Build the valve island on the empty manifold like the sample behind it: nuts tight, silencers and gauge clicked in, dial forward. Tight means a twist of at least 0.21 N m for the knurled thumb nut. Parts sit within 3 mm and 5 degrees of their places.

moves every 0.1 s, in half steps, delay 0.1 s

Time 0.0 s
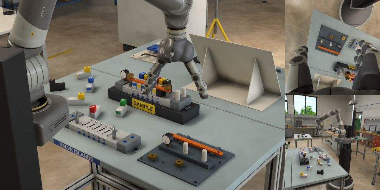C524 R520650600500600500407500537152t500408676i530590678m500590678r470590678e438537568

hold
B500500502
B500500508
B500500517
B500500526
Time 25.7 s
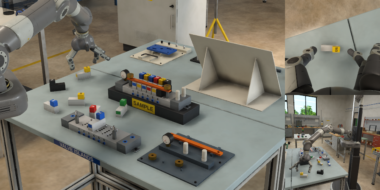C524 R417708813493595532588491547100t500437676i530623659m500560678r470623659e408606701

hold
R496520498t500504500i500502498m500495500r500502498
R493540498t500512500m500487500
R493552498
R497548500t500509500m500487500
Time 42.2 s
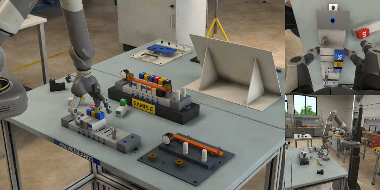C524 R436713676500600500566500575068t500451676i530595676m500542678r470595676e421552642

Rt500505499m500493499
R500502500t500499500m500501500
R500496500t500498500m500502500
R500486500t500497500m500503500
R500476500t500496500m500503500
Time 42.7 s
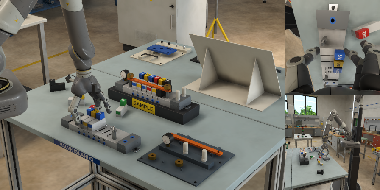C524 R436712677500600500566500575072t500449676i530595676m500544678r470595676e420552642

R499458501500502500500t500486500i500514493m500515500r500514493
R497442508500504500500i500520489m500515500r500520489
R489436529500514500500t500492500i500522486m500512500r500522486
R483440555501526501500t500498500i500516489r500516489e466478493
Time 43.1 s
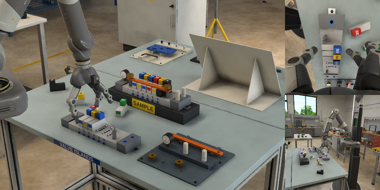C524 R436704677501600500567500575093t500439676i530606671m500555678r470606671e415547636

R476460580500534503500i500511491r500511491e478494521
R473482591499540501500i500507494r500507494e489508546
R471496598500542500500
R468500598500542500500i500505496r500505496
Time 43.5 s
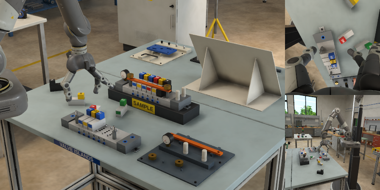C524 R430694696500600500585500552100t500437676i530620661m500560678r470620661e409544640

R469500595500542500500
R470500597501542499500
R471502598501542499500i500501499r500501499
R469508595501542501500
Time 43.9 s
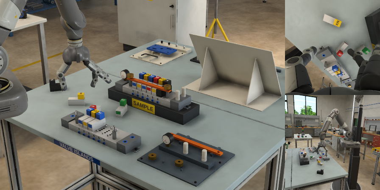C524 R423694717500600499598500522100t500437676i530625657m500560678r470625657e407549655

R473524585503536500500
R479540569501530499500
R487548542501518499500
R494546520501508499500
